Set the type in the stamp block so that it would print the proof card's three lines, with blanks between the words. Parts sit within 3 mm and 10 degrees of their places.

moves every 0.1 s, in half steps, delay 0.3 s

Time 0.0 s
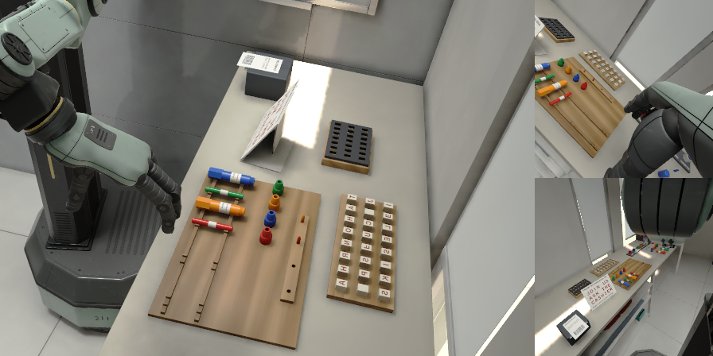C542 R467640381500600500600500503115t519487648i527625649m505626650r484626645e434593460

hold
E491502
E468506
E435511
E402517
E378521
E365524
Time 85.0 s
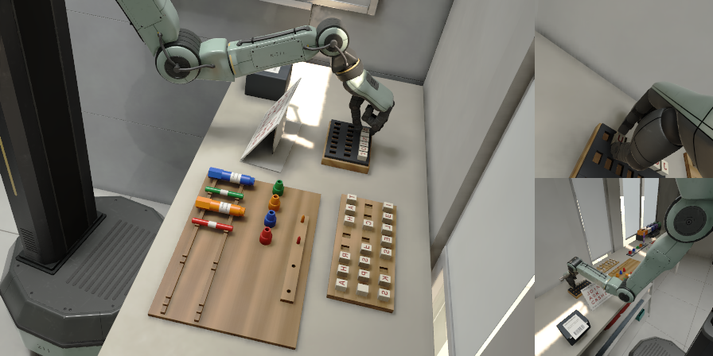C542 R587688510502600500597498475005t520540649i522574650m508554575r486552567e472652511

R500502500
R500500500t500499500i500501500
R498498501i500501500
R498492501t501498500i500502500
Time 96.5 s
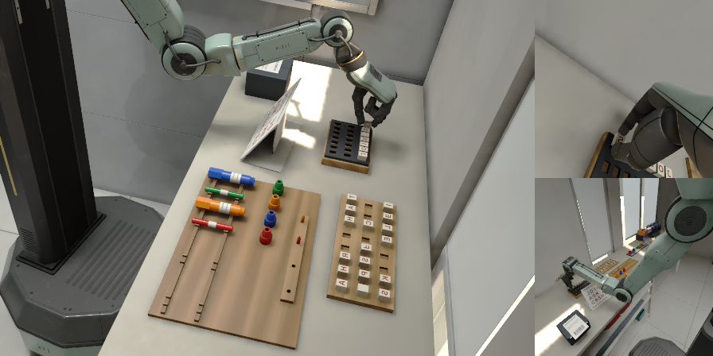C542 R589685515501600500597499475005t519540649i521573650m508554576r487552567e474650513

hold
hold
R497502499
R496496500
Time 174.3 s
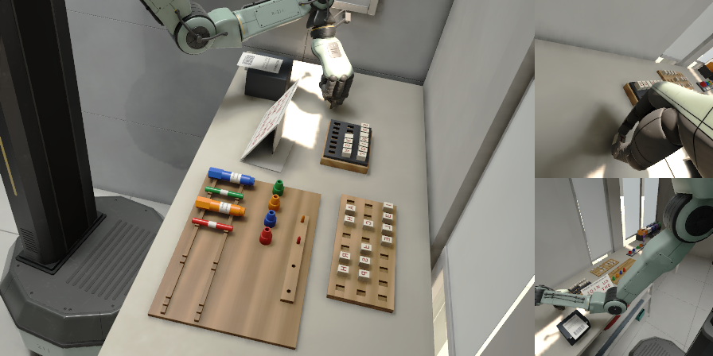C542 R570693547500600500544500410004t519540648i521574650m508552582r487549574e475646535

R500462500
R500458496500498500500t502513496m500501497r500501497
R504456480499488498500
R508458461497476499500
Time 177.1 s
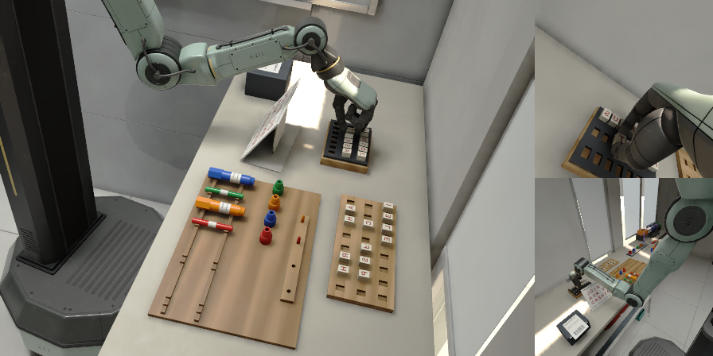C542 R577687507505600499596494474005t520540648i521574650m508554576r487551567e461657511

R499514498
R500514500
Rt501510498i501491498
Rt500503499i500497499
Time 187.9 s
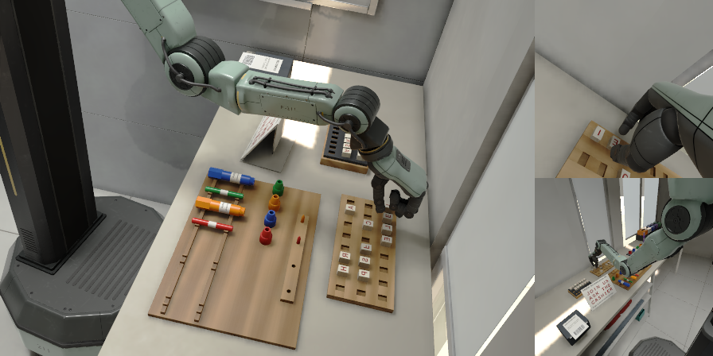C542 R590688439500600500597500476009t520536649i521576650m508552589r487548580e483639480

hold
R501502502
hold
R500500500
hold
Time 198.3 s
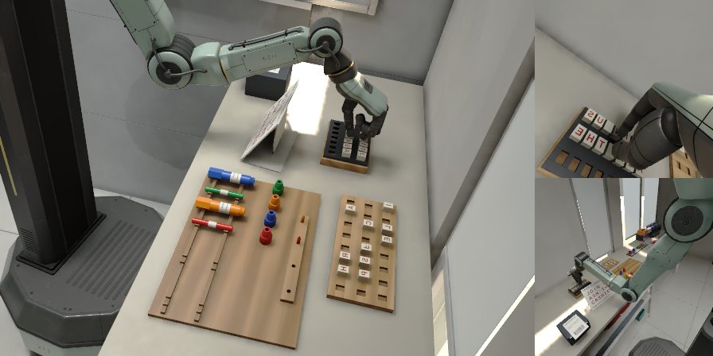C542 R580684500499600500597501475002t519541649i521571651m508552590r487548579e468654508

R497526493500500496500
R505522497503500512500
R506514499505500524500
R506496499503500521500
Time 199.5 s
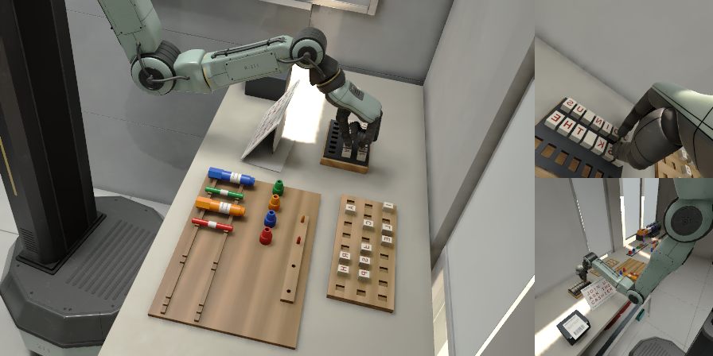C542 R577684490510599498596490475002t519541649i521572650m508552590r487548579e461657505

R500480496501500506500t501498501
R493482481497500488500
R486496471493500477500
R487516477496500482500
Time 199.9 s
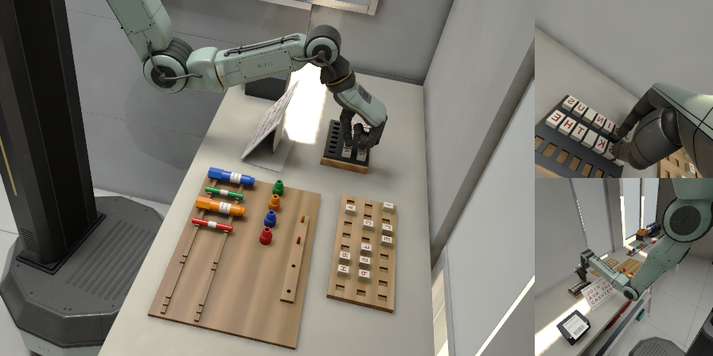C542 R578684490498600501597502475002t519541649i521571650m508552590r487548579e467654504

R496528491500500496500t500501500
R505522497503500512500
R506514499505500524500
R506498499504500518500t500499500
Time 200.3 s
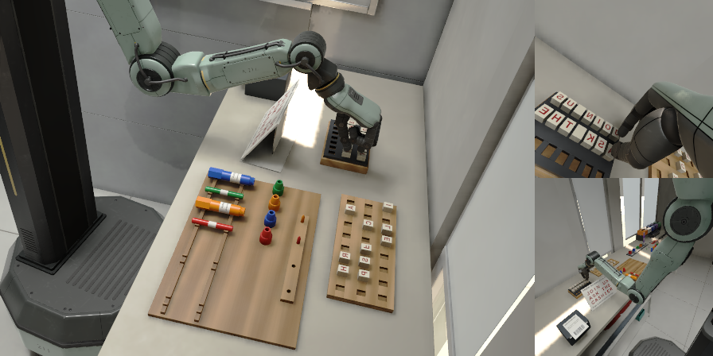C542 R576684485510599498596490475003t520540649i521572650m508552590r487548579e460657504

R502480499502500508500
R498476501
hold
hold
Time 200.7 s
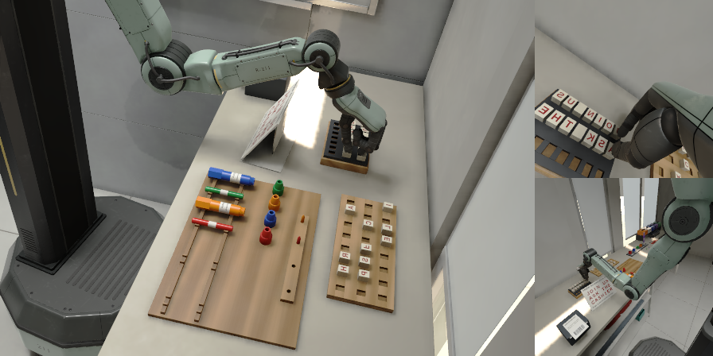C542 R577684485498600501597502475002t519541649i521571650m508552590r487548579e466654502

hold
hold
hold
R499490485t500497500i499503500
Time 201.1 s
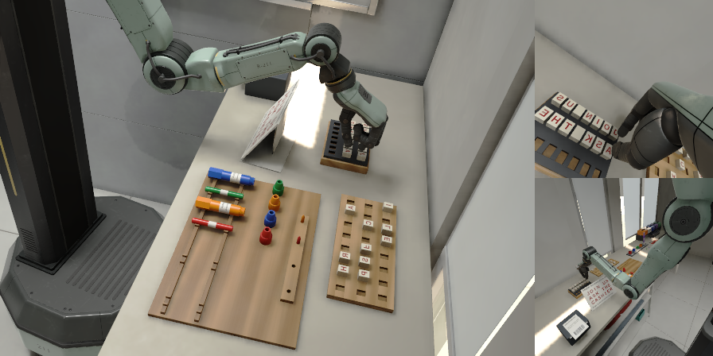C542 R576682485498600501597502475003t519540649i521572650m508552590r487548579e468654502

R503482463t500496500i499505500
R505488431
R505498403499498498500
R504500386
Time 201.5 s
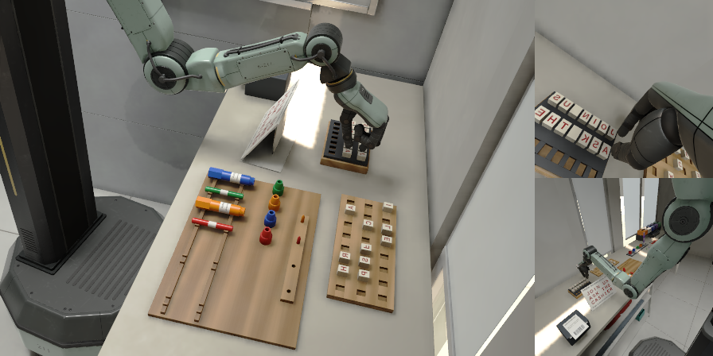C542 R577680483498600501597502475005t519539649i521573650m508552590r487548579e468653502

R504500381
R505498380499500498500
R504502383
R502512397
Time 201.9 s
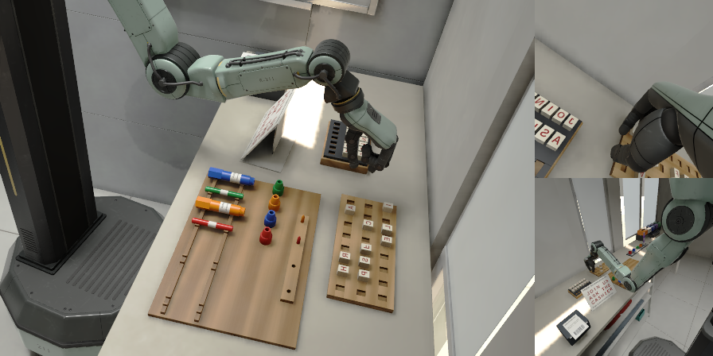C542 R578680461499600500597501476009t519536649i521576650m508552590r487548579e471651494

R503524417499500498500
R503534454
R500538487
R499526503
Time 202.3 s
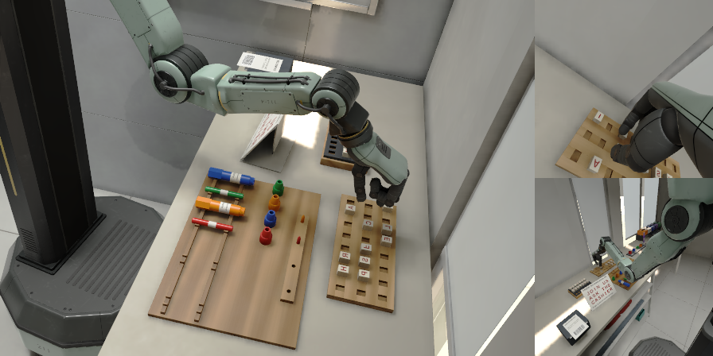C542 R579682435499600501597501476009t519536649i521576650m508552590r487548579e476644479

R499510503
hold
hold
R501506502
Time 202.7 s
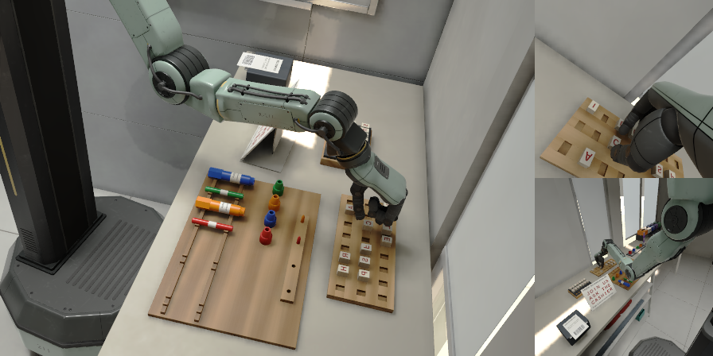C542 R579688433500600501597500476009t519536649i521576650m508552590r487548579e476644479

R503514501
R500518500
R500516500t500503500i500498500
R500510500t500506500i500495500
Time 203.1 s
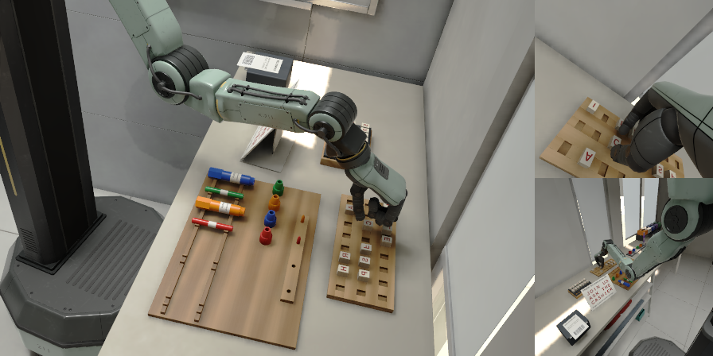C542 R579689433500600500597500476009t519536649i521576650m508552590r487548579e475644479

Rt500506500i501494500
Rt500502499i500498499
R500502500t501506498i501494498m500500498r500500499
Rt502511496i502490496m500499496r500500496
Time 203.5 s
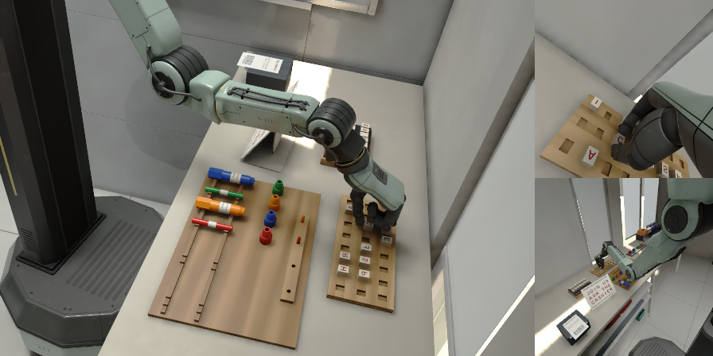C542 R579691433500600500597500476006t519538649i521574651m508552590r487548579e475644479

Rt502514496i502487496
Rm500500496r500500496
R500496500m500500496r500500497
R500482500m500500496r500500497
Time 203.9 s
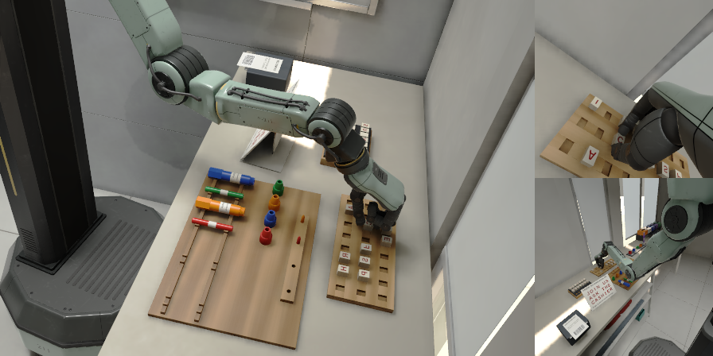C542 R579692433500600500597500476004t519539649i521573650m508552587r487548577e475644479

R500466500m500500496r500501497
R500456504500496500500
R499454516500492500500m500500496r500501497
R499462549500474500500
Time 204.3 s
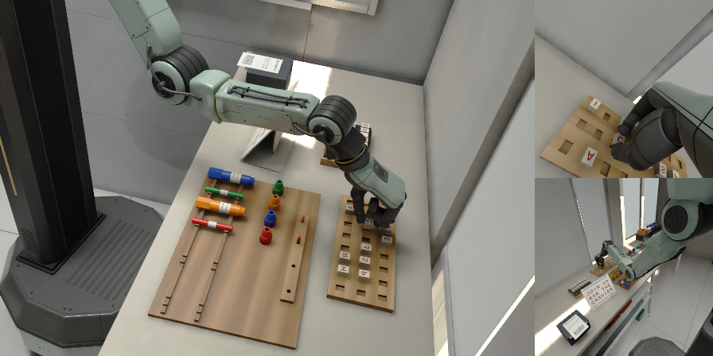C542 R579689433500600500597500476004t519539649i521573650m508552583r487548573e475644479

R498476585500456500500m500500497r500501497
R498490607500444500500
R496498619501438502500m500501498r500501498
R496502623503436501500
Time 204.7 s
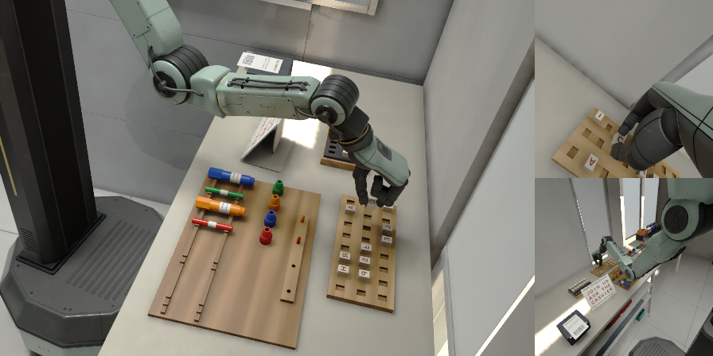C542 R579680444501600500600499495004t519539649i521573650m508552578r487550569e475645481

R498502623503436501500
R498502623503434501500
R498500623503434501500
R497502625503436501500
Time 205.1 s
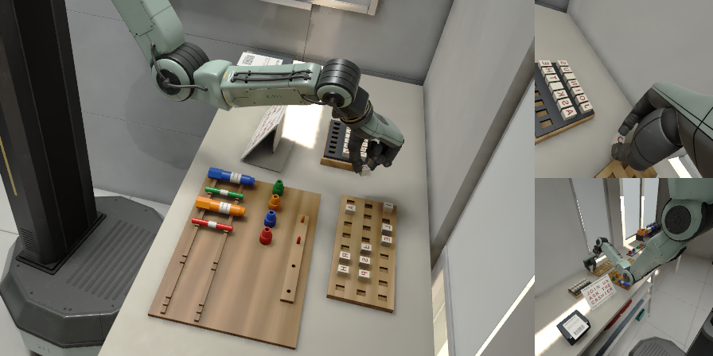C542 R578680466501600500593500536005t519539649i521573650m508553576r487551567e476646485

R497502625503436501500
R497500625503434501500
R498500623503436501500
R498502623503436501500
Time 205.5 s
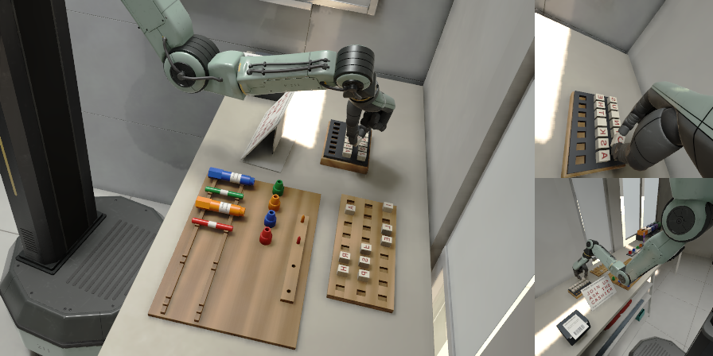C542 R578680494500600500565500576005t519539649i521573650m508553576r487551567e481644491

R498502623502436499500
R498504618502438499500
R497514605503446501500
R498534570503464501500
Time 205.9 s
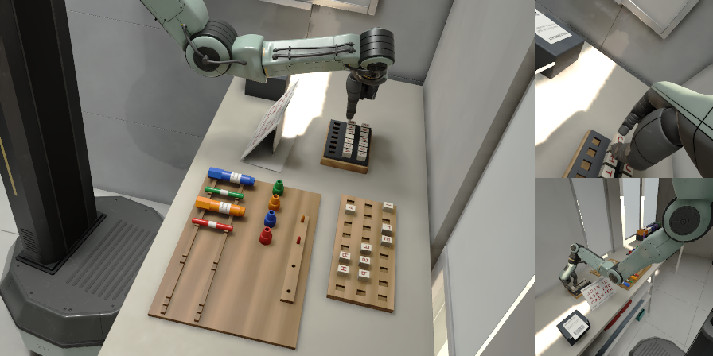C542 R577680524500600500516500599005t519539649i521573650m508553576r487551567e493636502

R497550532502484499500
R500550509502496499500
R500540500
R499526498
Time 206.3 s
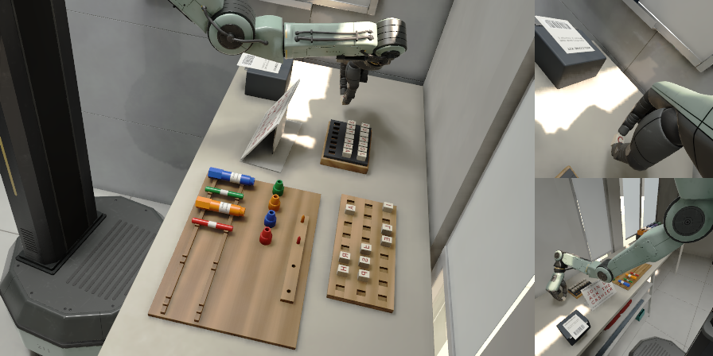C542 R577685540499600501487499599005t519539649i521573650m508553576r487551567e500630509

R500518500
R500510500
hold
hold
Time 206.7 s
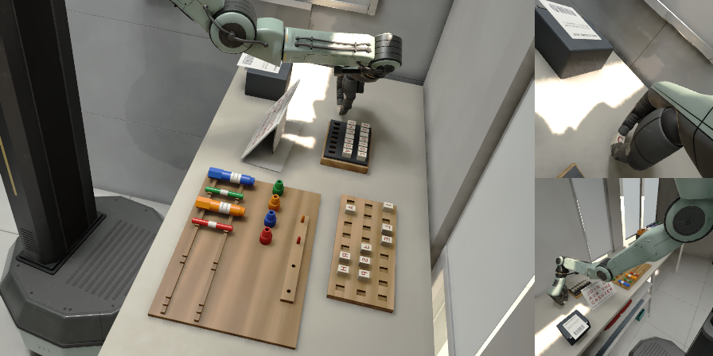C542 R576693540500600502486498599005t519539649i521573650m508553576r487551567e500629510

Rt501510497i501491497m500501500r500501500
R500504500t500503499i500497499r500501500
R500502500t500499500i500501500m500499500r500499500
Rm500499500r500499500
Rt500499500i500501500
Rt500499500
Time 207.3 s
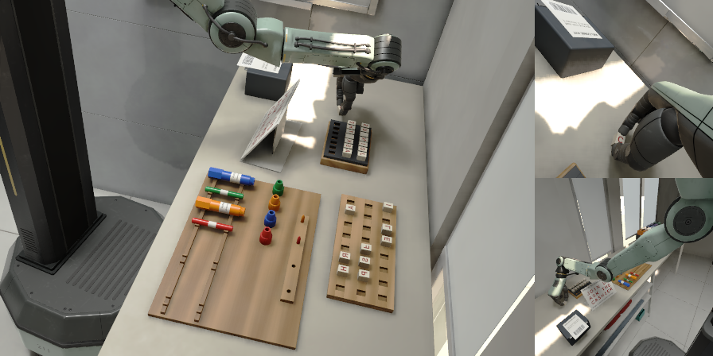C542 R576693540500600502486498599006t519539648i521574650m508554576r487552567e500629510

Rt500497500i499503500
Rt500495500i499505500m500500502r500499504
Rm500499505r500499506
Ri500502500m499500510r500498509
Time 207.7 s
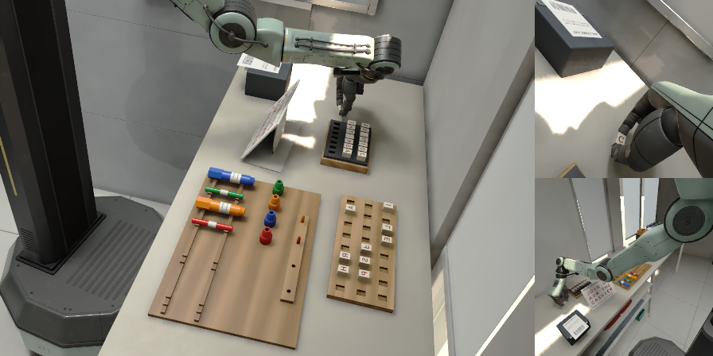C542 R577694540500600502487498599008t519537649i521575650m509553576r487551567e500629510

Rr500499507
Rm500500505r500499506
R500498500m500500503
Rm500500503
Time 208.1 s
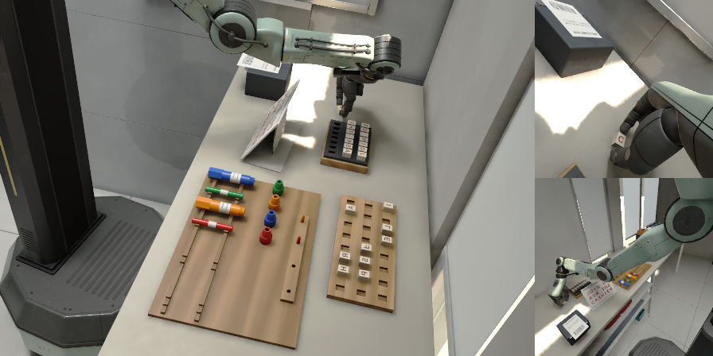C542 R577694540500600502487498599014t519533649i520580650m508552585r487548576e500629510

R500496500
R500490500
R499482498m500500501
R499472498
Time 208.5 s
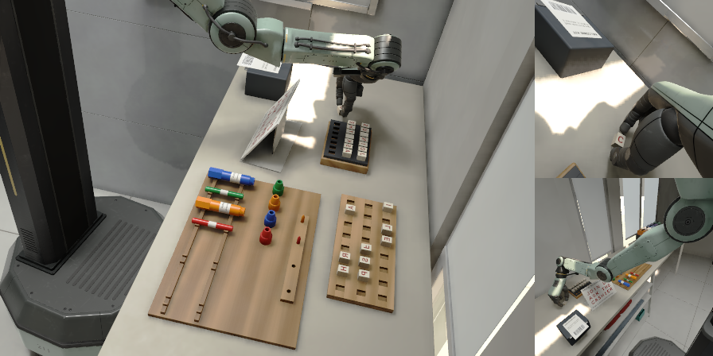C542 R577693540500600502487498599015t519532649i521580650m508552588r487548579e500629510

R500468500
R498476501500510500500
R498488501500526500500
R500496500498546501500
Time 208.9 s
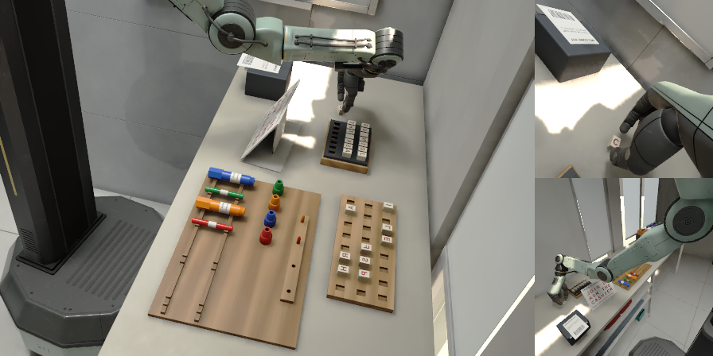C542 R577688540500600502487498599015t519532649i521580650m508552589r487548579e500629510

R500498500499560503500
R498498501500570500500
R498500501500576500500
R498500501500576500500
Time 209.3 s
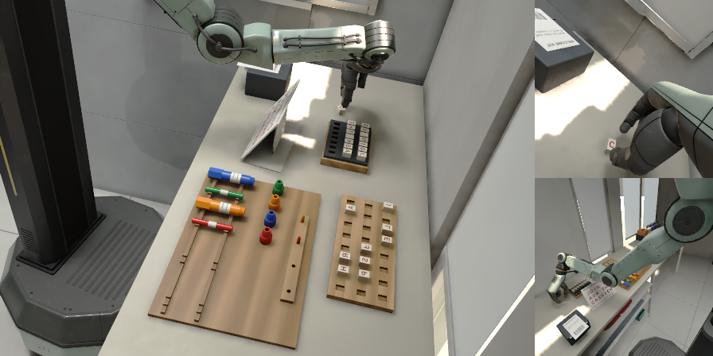C542 R577686540500600501512499599015t519532649i521580650m508552589r487548579e494635510

R498500501499574498500
R499500503499572498500t501502500i500498500
R499502503498570501500t501504499i500496499
R501502502498568501500t501500500i500499500
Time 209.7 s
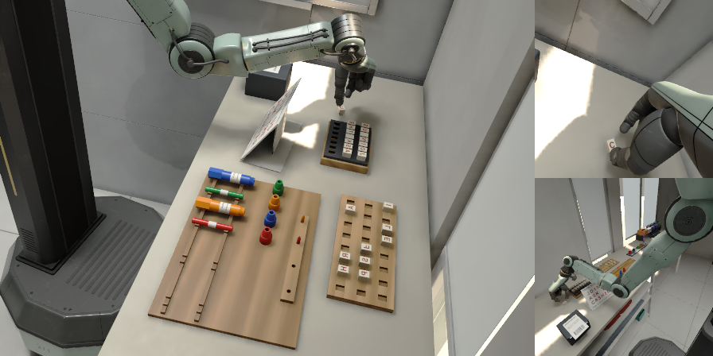C542 R576686540500600501564499577015t519532649i521580650m508552589r487548579e479647511

R501500502499566498500t500501500i500498500
R498500501497566499500t500505499i500495499m500500498r500501499
R498502501498566501500t500499500i499500500m500501500r500500501
R501502502498568501500t500499500i500501500r500500501
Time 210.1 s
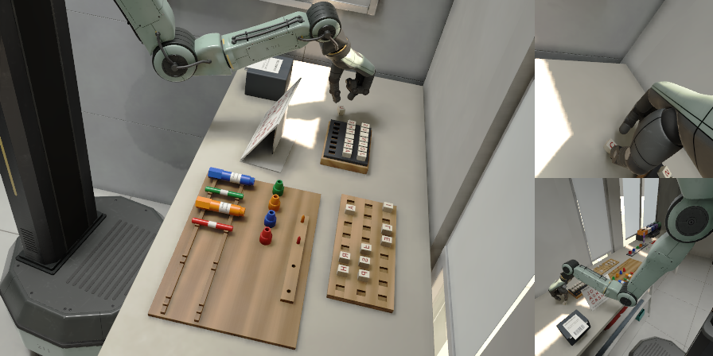C542 R576686540500600501594500533011t520534648i521578650m508552589r487548579e469653515

R501502502498568501500t500497501
R499502503498568501500i500501500m500500501
R499500503498570501500
R501500502498574501500
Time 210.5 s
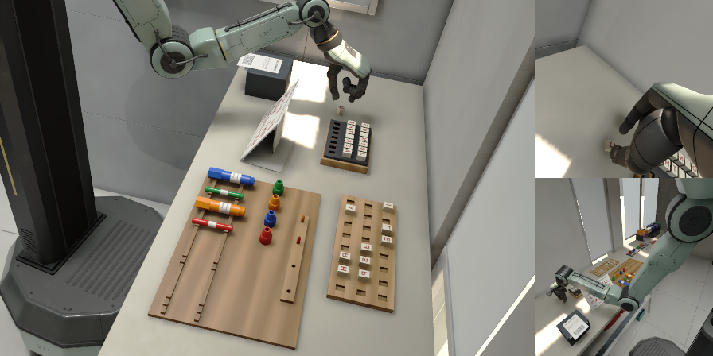C542 R576686540500600501598500483011t520535648i521577650m508553589r487548580e466654520

R501502502498578501500
R499502503499580503500
R499502503499578503500
R500504500499572503500
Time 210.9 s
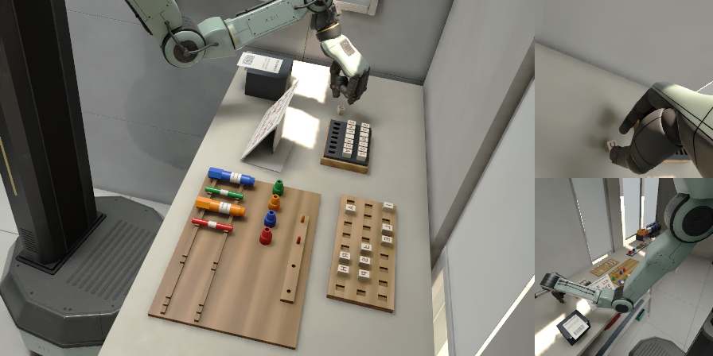C542 R576686541501600501569500428012t520534649i521578650m508553590r487548580e473649529

R500510500499556503500
R498516501499536503500
R498516501499518503500
hold
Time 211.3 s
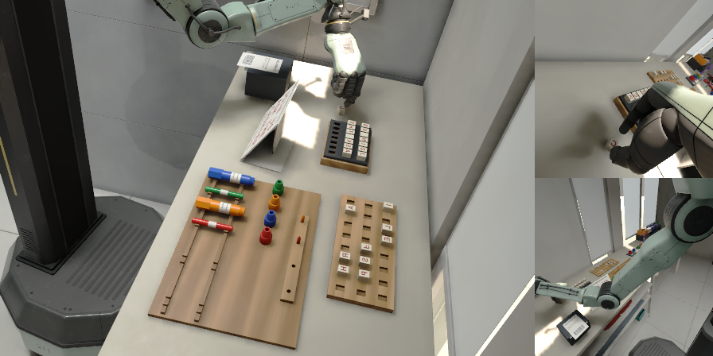C542 R576687541501600501528500404012t520534649i521578650m508553590r487548580e483641535

hold
R499500498500500500500
hold
hold
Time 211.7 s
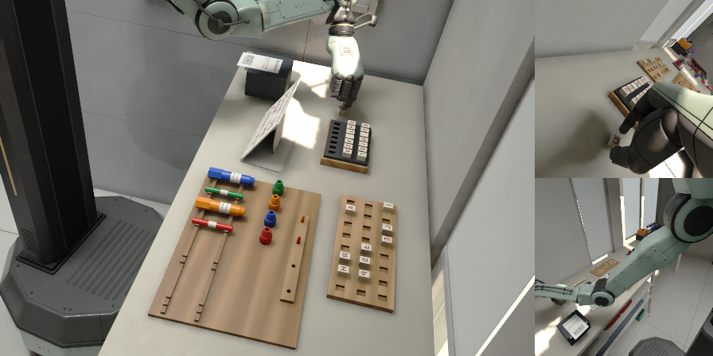C542 R576689541500600500516500401012t520534649i521578650m508553590r487548580e488637538

R501502497
R503506496
R501512497
R500514500
R500516500
R500512500t500504500i500498500
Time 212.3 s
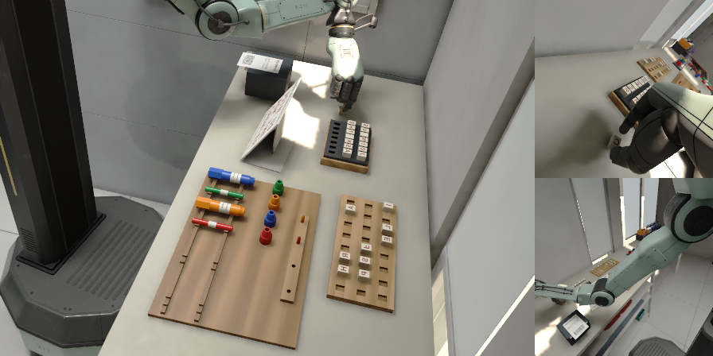C542 R576690540500600500516500401012t520534649i521578650m508553590r487548580e488637537

R500506500t500506500i500496500
hold
Rt500505500i501496500
Rt500502499i500498499
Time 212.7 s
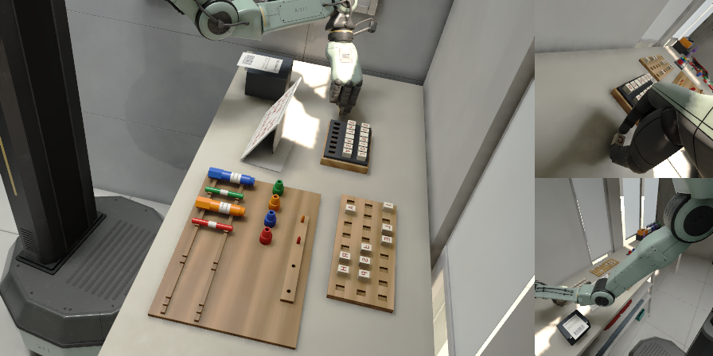C542 R576693540500600500516500401010t520536649i521577650m508553590r487548580e488637537

Rt500506498i501494498m500500498r500500498
Rt501511497i502489497m500499496r500500496
Rt501512496i502489497
Rm500500496r500500496
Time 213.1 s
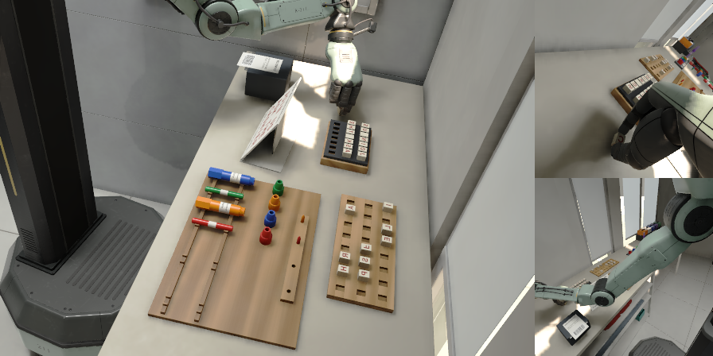C542 R576693540500600500516500401006t520539649i521575650m508553590r487548580e488637537

Rt501512497i501489497m500500496r500500497
Rm500500496r500500497
Rm500500496r500500497
R500492500
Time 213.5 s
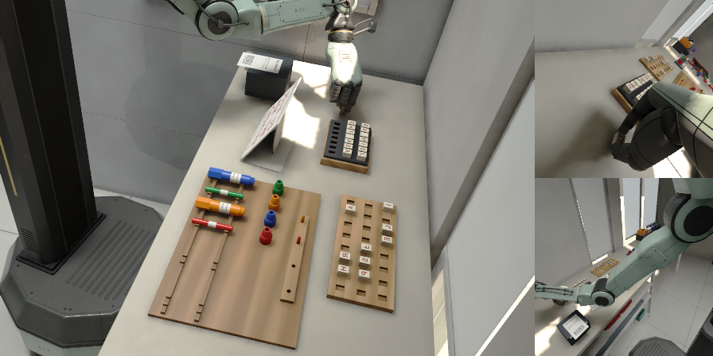C542 R576693540500600500516500401004t520540648i521574650m508552584r487548574e488637537

R500476500i502488496m500500496r500501497
R500464500
R499458498
R496458486500492500500m500501498r500501498
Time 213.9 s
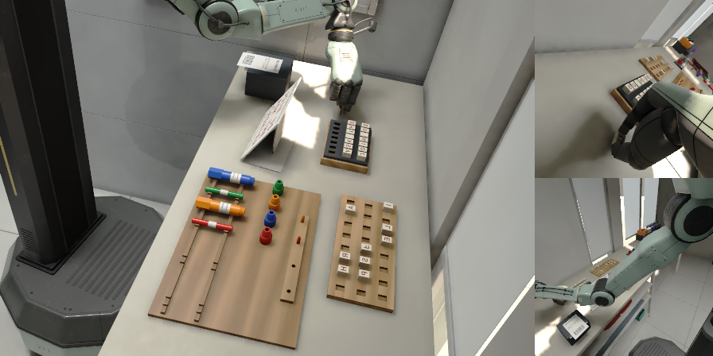C542 R576692540500600500516500401004t519540649i521574650m508552580r487548572e488637537

R494458468500480500500
R488468446499466498500
R482484429499456498500t502512496m500501499r499502499
R479498417497450499500
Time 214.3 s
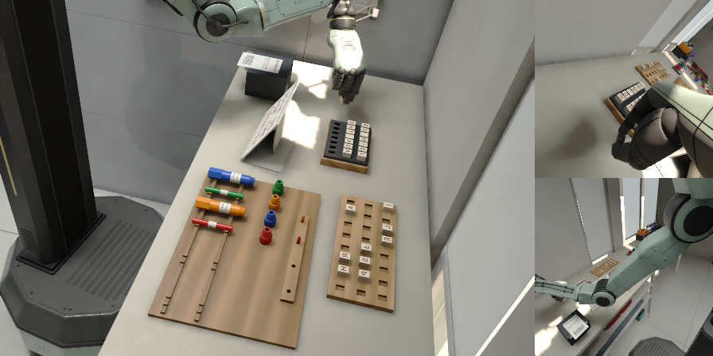C542 R576682537500600500523500403004t519540649i521574650m508553576r487550569e485639535

R478502411496442497500
R476502407496440497500
R475500405496440497500
R478500406498440496500
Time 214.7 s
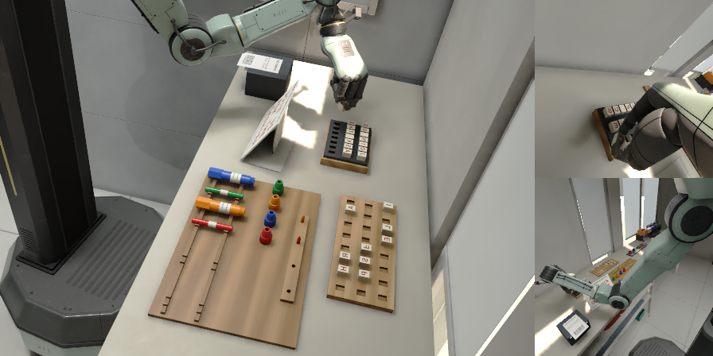C542 R571680520502600499558498418005t520540648i521574650m508554576r486552567e471652523

R478500411498444496500
R479502417496448497500
R484508437497460499500
R490514456499472498500
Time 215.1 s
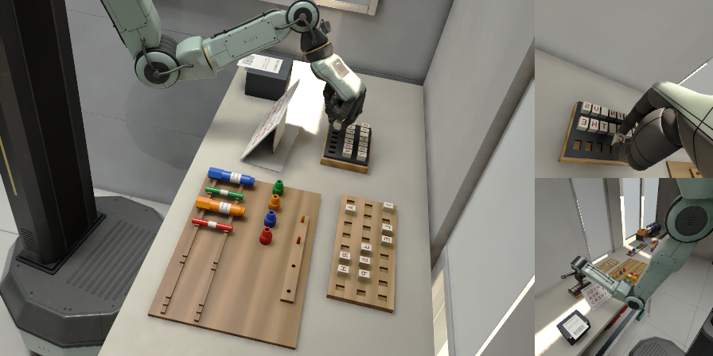C542 R567680499504600499588496452005t520540648i521574650m508554576r486552567e457659510

R496512478499486498500
hold
hold
hold
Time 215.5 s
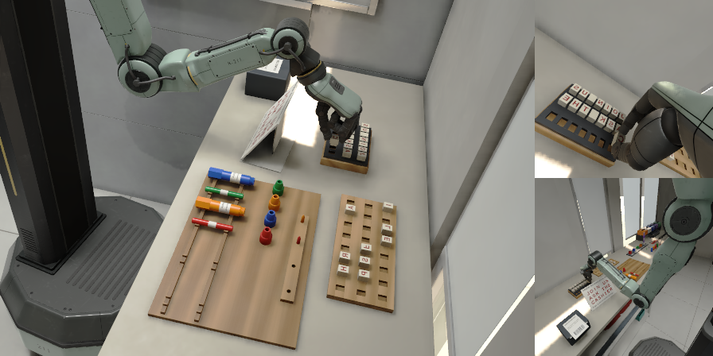C542 R564682489506600499596494473005t520540648i521574650m508554576r486552567e452660506

hold
R497510499500498500500
R497520499
R498522501501498502500
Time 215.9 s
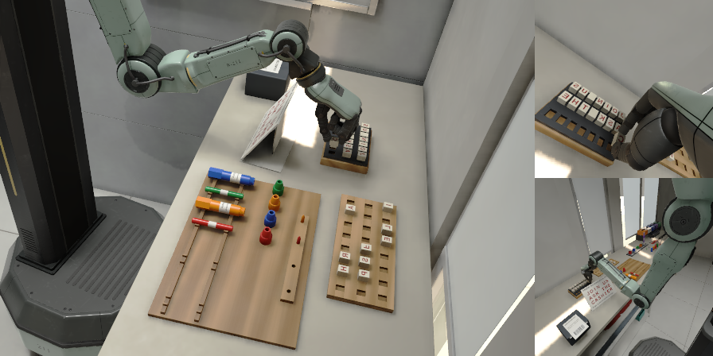C542 R564682489506600499596494473005t520540648i521574650m508554576r486552567e452660506

R500520500
R500516500
R500512500
hold
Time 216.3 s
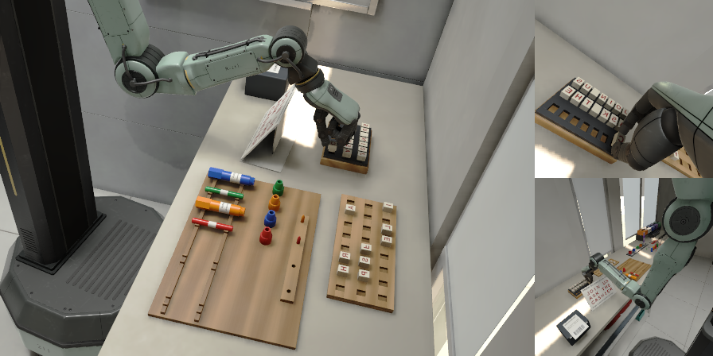C542 R564686489505600499597495474005t520540648i521574650m508554576r486552567e451660506

hold
hold
R498510501
R498514501
R500514500
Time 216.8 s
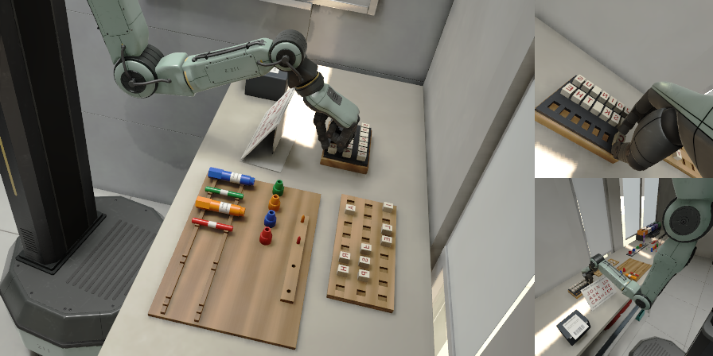C542 R564687489505600499597495474005t520541648i521574650m508554576r486552567e451660506

Rt502508498i501492498
R498508501t501503499i500498499
R498506501t500501500i500501500
R498504501t500499500i500501500
